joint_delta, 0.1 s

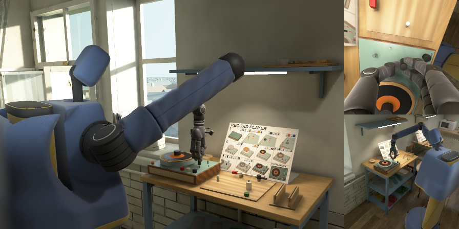R joints 119 12 -116 99 -68 26 -25, 739 53 124, -2 -2 -100, -94 -34 3, 4, tips 0 -14 177, 15 15 179, -15 11 178. Torso joints 604. Base. Camera -401 -1168 623, 61 78 -15, 78 -62 -3

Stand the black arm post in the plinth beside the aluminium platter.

R499497498498498499499496t500508497i500492497m500495498 B500500500
